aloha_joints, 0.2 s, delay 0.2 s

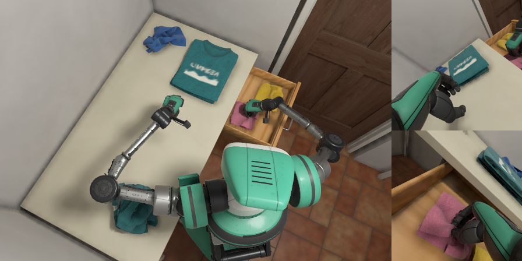R joints 51 54 -62 89 85 -48 -37, 514 -209 711, -3 -3 -100, 52 85 -4, 0, tips 14 41 125, 23 54 125, 4 55 126, -13 48 122, -27 50 109. L joints 131 77 -117 128 77 -46 28, 489 192 990, 15 -7 -99, -85 49 -17, 32, tips 15 -23 124, 21 -70 125, 4 -71 125, -12 -71 121, -28 -73 109. Torso joints 215. Base. Camera -71 231 2187, 35 -8 -93, -18 -98 2
[2.282, 1.339, -2.043, 2.231, 1.350, -0.802, 0.484, 0.34, 0.015, -0.023, 0.124, 0.021, -0.070, 0.125, 0.004, -0.071, 0.125, -0.012, -0.071, 0.121, -0.028, -0.073, 0.109, 0.890, 0.945, -1.081, 1.559, 1.477, -0.832, -0.651, 0.00, 0.014, 0.041, 0.125, 0.023, 0.054, 0.125, 0.004, 0.055, 0.126, -0.013, 0.048, 0.122, -0.027, 0.050, 0.109, 0.215, 0.000, 0.000, 0.000]

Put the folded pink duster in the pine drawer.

[2.282, 1.336, -2.043, 2.229, 1.350, -0.802, 0.486, 0.34, 0.015, -0.023, 0.124, 0.021, -0.070, 0.125, 0.004, -0.070, 0.125, -0.013, -0.071, 0.122, -0.028, -0.073, 0.109, 0.888, 0.937, -1.083, 1.546, 1.477, -0.834, -0.657, 0.00, 0.021, 0.079, 0.103, 0.019, 0.034, 0.116, 0.005, 0.042, 0.120, -0.013, 0.048, 0.122, -0.027, 0.050, 0.109, 0.215, 0.000, 0.000, 0.000]
